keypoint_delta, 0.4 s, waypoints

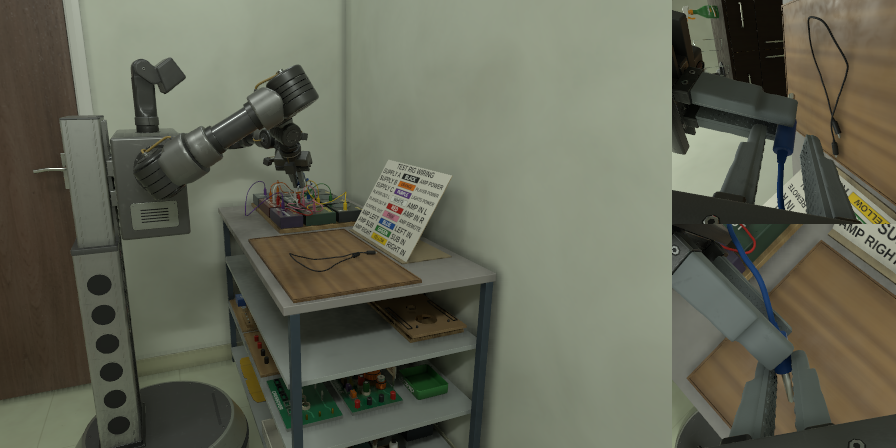R -124 278 1577, 13 85 51, 97 -1 -24, 13. L -121 271 1604, 31 43 -85, 12 87 48, 28. Base. Camera 501, 0 26 97, 100 0 0

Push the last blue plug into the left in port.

R500500499514500497488501503 L500500499499493496502508504 B500500500
